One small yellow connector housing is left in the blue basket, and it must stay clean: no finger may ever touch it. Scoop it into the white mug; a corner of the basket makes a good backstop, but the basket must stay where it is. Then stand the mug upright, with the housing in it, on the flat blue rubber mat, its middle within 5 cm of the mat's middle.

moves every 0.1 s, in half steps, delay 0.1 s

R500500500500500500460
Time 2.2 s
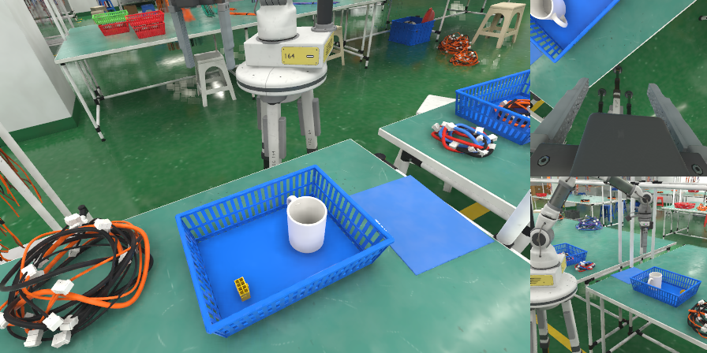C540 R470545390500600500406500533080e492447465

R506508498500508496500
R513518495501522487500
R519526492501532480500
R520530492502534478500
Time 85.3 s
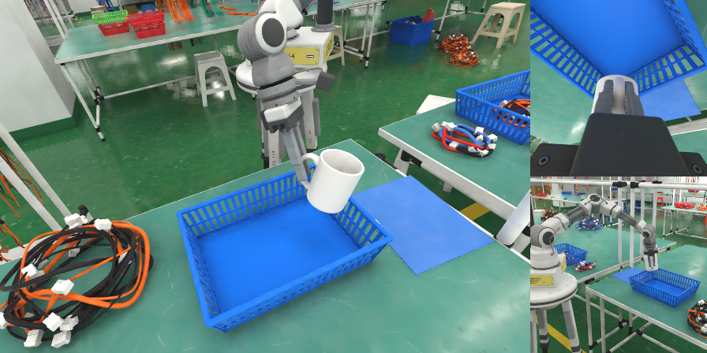C540 R515588353526593473541515590014e545494433

R609508529500520478500e546480538
R607508530500520478500e546484539
R607516530500518478500e543488536
R602526528499516481500
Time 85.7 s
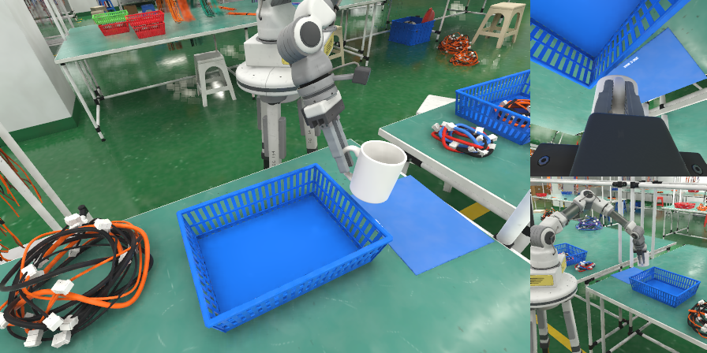C540 R538590359535588468556507582014e554489440

R597540525498514486500
R589556522500510489500e538526519
R570574517500506494500e535548505
R550586512e526562494
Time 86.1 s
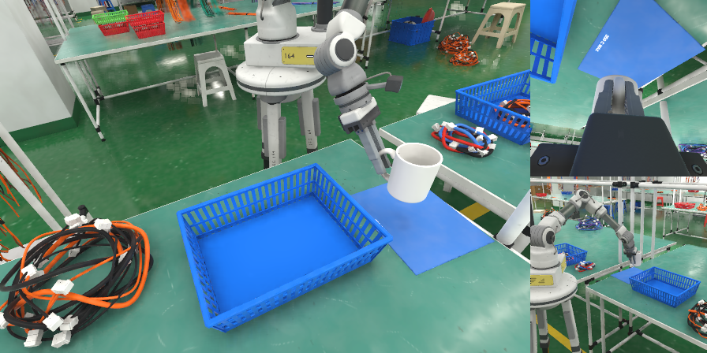C540 R558599365541584464565501576014e562491446

R526582506
R508568503499500498500
R498544501
R498524501
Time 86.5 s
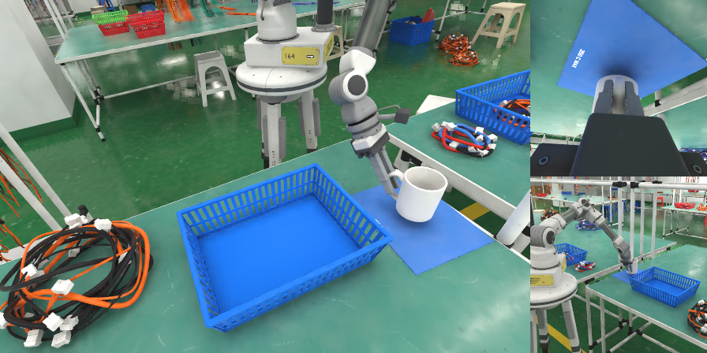C540 R565616366541584464566500575014e566503444

R500510500
R499506498
hold
hold
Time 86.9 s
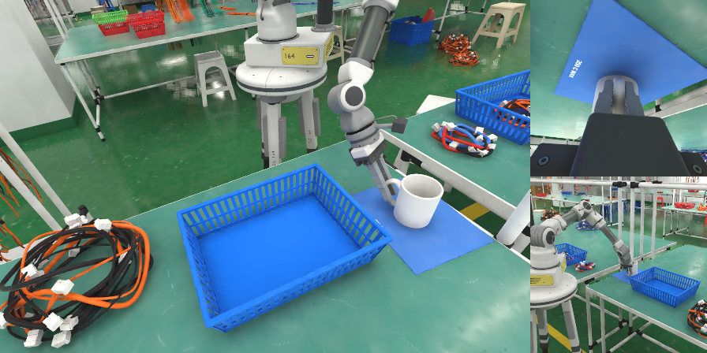C540 R565620366542583464566500575014e565506443

R500502500498500501530
hold
R500502500500500500500
hold
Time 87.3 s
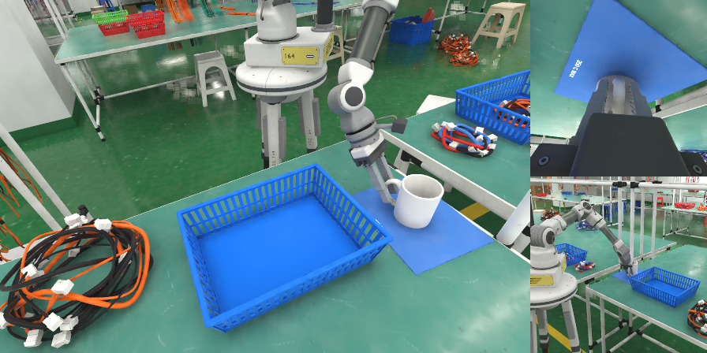C540 R565620366542583463566501575035e565506443

hold
hold
R494488507
R483464516e503472512
R474446521e503456518
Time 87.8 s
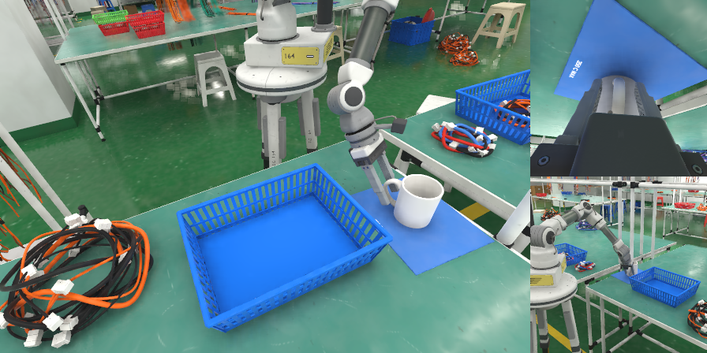C540 R565620367542583464566500575044e565505443

R471440525e499448520
R477432522e493440520
R482418518e489430526
R486408512e487426531
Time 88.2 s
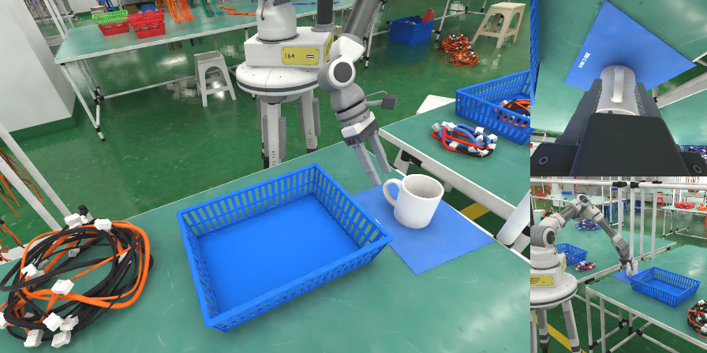C540 R559607371542583463566500575044e565494447

R487406512e487428536
R489428511
R493464505
hold
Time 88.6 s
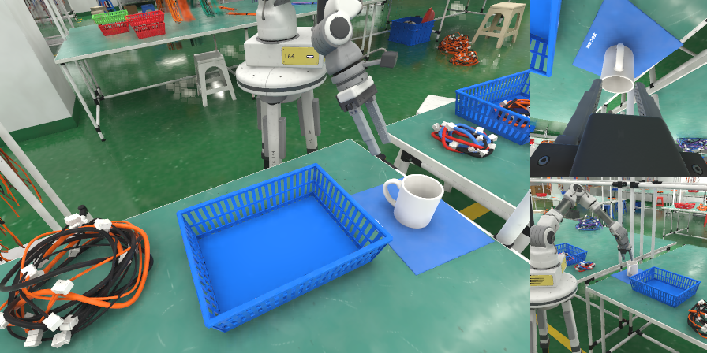C540 R556588374542583463566500575044e562480453

R501500497
hold
hold
hold
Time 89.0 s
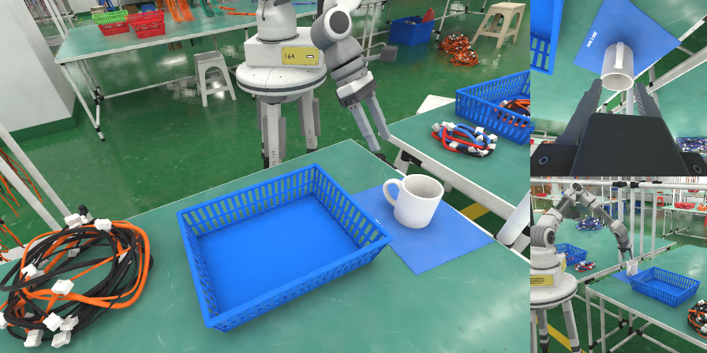C540 R556588374542583464566500575044e562479454

hold
hold
hold
hold
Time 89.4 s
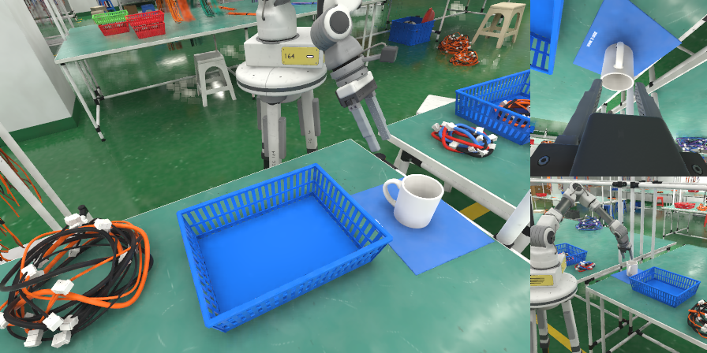C540 R556588374542583464566500575044e562479454

hold
hold
hold
hold
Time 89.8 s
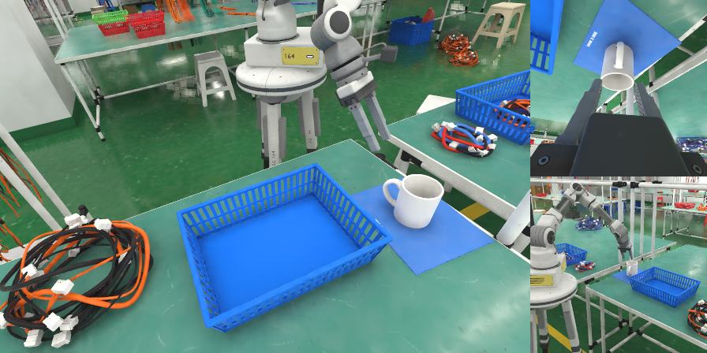C540 R556588374542583464566500575044e562479454

done
